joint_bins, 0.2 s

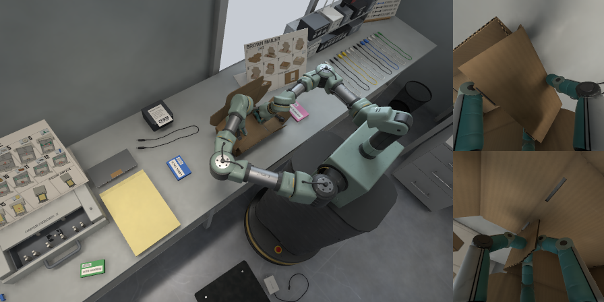R joints 84 19 -95 110 -156 107 153, 517 -34 42, 42 -3 -91, 6 100 0, 0, tips 0 -13 131, 2 3 132, -8 2 132. L joints 86 38 -81 103 -134 117 111, 507 181 98, 6 1 -100, 7 100 1, 69, tips 0 41 145, 37 -21 145, -37 -22 145. Torso joints 295. Base. Camera 102 771 1190, 28 -40 -87, -67 -73 12

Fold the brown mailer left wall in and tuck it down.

128 128 128 129 128 129 129 23 128 128 128 128 128 128 128 128 128 124 141 139 126 141 121 117 116 128 129 128 128 128 128 128 128 128 128 128 128 128
